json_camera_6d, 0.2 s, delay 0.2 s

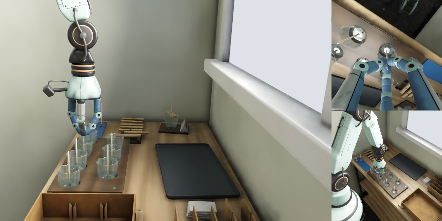R -220 52 931, -4 96 26, -6 -26 96, 0, tips 0 -7 146, 8 4 146, -5 3 147. Base. Camera 390, 4 -96 -26
{"arm": {"position": [-0.220, 0.052, 0.931], "rotation": [-0.998, -0.027, -0.065, -0.056, -0.261, 0.964], "gripper": 0.000, "thumb": [0.000, -0.007, 0.146], "index": [0.008, 0.004, 0.146], "middle": [-0.005, 0.003, 0.147]}, "base": [0.000, 0.000, 0.000]}

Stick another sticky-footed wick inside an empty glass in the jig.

{"arm": {"position": [-0.220, 0.062, 0.932], "rotation": [-0.998, -0.025, -0.063, -0.055, -0.261, 0.964], "gripper": 0.000, "thumb": [0.000, -0.008, 0.146], "index": [0.006, 0.004, 0.146], "middle": [-0.004, 0.003, 0.146]}, "base": [0.000, 0.000, 0.000]}
